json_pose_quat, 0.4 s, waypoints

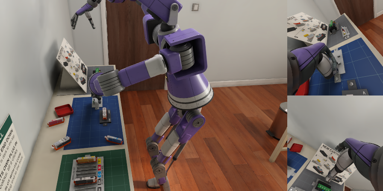R 480 -369 428, 0 0 -100, 100 0 0, 96, tips 15 -12 123, 21 106 124, 4 106 125, -13 107 122. L 419 -147 28, 2 -5 -100, -26 97 -5, 0, tips 18 -39 106, 19 -52 107, 6 -45 64, -10 -42 58. Base. Camera 360 1001 773, -16 -84 -52, -98 17 4
{"right": {"position": [0.480, -0.369, 0.428], "rotation": [0.000, 0.707, 0.707, 0.001], "gripper": 0.096, "thumb": [0.015, -0.012, 0.123], "index": [0.021, 0.106, 0.124], "middle": [0.004, 0.106, 0.125], "ring": [-0.013, 0.107, 0.122]}, "left": {"position": [0.419, -0.147, 0.028], "rotation": [0.005, -0.130, 0.991, -0.023], "gripper": 0.000, "thumb": [0.018, -0.039, 0.106], "index": [0.019, -0.052, 0.107], "middle": [0.006, -0.045, 0.064], "ring": [-0.010, -0.042, 0.058]}, "base": [0.000, 0.000, 0.000]}

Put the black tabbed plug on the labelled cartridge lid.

{"left": {"position": [0.391, -0.129, 0.028], "rotation": [0.010, -0.366, 0.930, -0.024], "thumb": [0.018, -0.042, 0.104], "index": [0.019, -0.049, 0.106], "middle": [0.006, -0.044, 0.065]}}
